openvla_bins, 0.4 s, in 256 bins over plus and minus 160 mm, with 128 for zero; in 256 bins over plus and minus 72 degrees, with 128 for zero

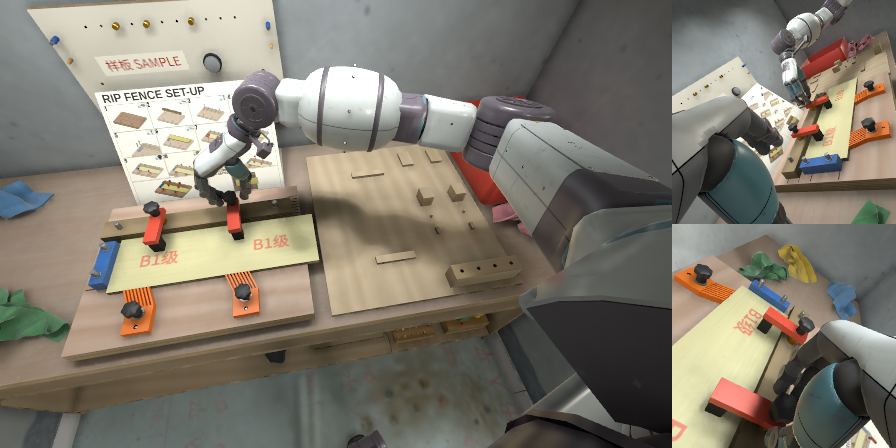R -251 -69 699, 0 58 81, -99 13 -9, 36, tips 21 30 153, 34 86 155, 9 86 154. L -710 94 444, 26 37 89, -71 70 -9, 119, tips 21 14 152, 30 -130 154, 6 -130 154. Base. Head -27 54. Camera 654, 0 -59 -81

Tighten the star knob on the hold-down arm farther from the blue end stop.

127 127 128 127 88 74 68 128 131 128 128 124 128 128 126 128 128 128 128 128 128 128 255 128 128 128 128 128 128 128 128 128 128 128 128 128 128
